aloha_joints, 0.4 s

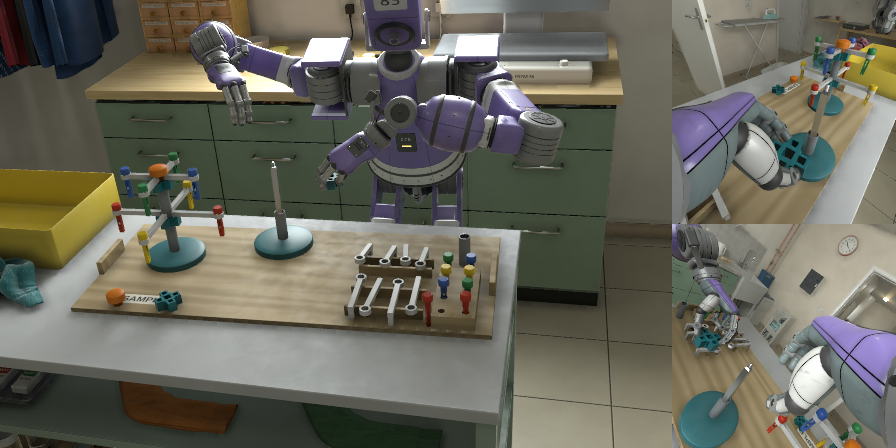R joints 107 117 -49 127 134 -53 -22, 354 -321 304, 31 21 -93, 76 53 37, 45, tips 15 17 124, 21 77 125, 4 77 125, -12 77 122. L joints 112 31 -74 122 73 -57 73, 398 -116 182, -32 -49 -81, -83 56 -1, 36, tips 15 -21 124, 23 -72 125, 6 -72 125, -10 -42 56. Torso joints 382. Base. Camera 1936 300 934, -85 -23 -48, -21 97 -9
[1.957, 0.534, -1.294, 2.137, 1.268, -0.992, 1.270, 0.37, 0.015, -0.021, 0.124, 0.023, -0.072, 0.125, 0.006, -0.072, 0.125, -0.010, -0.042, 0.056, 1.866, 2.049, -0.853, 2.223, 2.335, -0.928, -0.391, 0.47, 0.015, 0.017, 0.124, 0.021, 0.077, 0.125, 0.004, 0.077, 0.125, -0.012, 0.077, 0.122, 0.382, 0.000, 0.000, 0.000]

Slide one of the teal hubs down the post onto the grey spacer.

[2.114, 0.272, -1.232, 1.893, 1.355, -1.076, 1.303, 0.22, 0.016, -0.034, 0.121, 0.023, -0.066, 0.124, 0.006, -0.067, 0.123, -0.010, -0.042, 0.057, 1.868, 2.049, -0.853, 2.222, 2.337, -0.929, -0.392, 0.47, 0.015, 0.017, 0.124, 0.021, 0.077, 0.125, 0.004, 0.077, 0.125, -0.012, 0.077, 0.122, 0.381, 0.000, 0.000, 0.000]
